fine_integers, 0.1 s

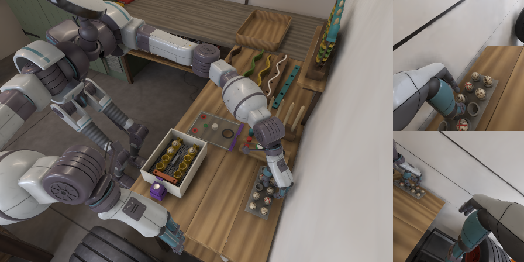R 750 -484 284, -1 0 -100, 100 0 -1, 119, tips 21 -14 152, 30 130 154, 6 130 155. L 1009 -116 38, -2 -3 -100, -86 50 0, 18, tips 21 -31 153, 23 -85 155, 9 -54 93. Base. Camera 930 -586 880, -29 56 -78, 90 44 -2
75048,-48417,28366,-22179,-22216,137,11900,2133,-1357,15192,2992,12960,15360,576,13028,15451,100895,-11625,3769,15523,-26978,282,1824,2103,-3109,15327,2271,-8498,15488,875,-5447,9254,0,0,0

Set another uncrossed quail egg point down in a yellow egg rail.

75045,-48430,28357,-22179,-22214,137,11900,2125,-1353,15192,2996,12954,15362,572,13023,15453,100887,-11628,3779,15524,-26979,277,904,2104,-3867,15327,2322,-7736,15488,872,-5444,9261,-8,-9,1
